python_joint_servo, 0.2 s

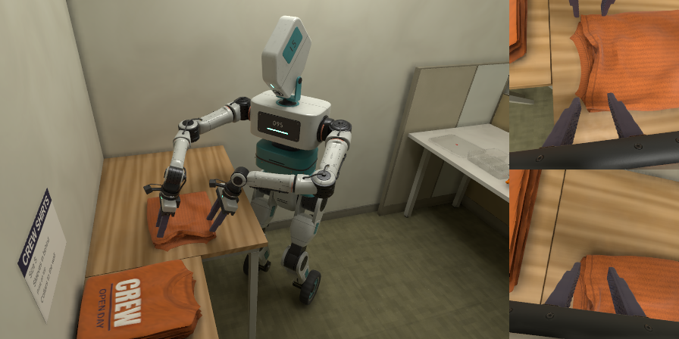R joints 85 19 -93 53 -109 81 78, 659 -231 857, 21 -23 -95, -66 -75 4, 50. L joints 77 14 -87 86 -108 63 34, 518 -84 856, 22 -40 -89, -64 -75 17, 50. Torso joints 341. Base. Camera 1349 616 1771, -73 -44 -52, -53 85 2
right.servo_j([1.483, 0.334, -1.629, 0.931, -1.902, 1.416, 1.354])
right.gripper.move(0.050)
left.servo_j([1.339, 0.243, -1.514, 1.498, -1.891, 1.094, 0.600])
left.gripper.move(0.050)
torso.move(0.341)
base.move(0.000, 0.000, 0.000)

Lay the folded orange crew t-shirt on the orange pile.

right.servo_j([1.484, 0.374, -1.629, 0.969, -1.904, 1.420, 1.370])
left.servo_j([1.339, 0.215, -1.513, 1.472, -1.882, 1.094, 0.576])
base.move(0.000, 0.000, 0.026)
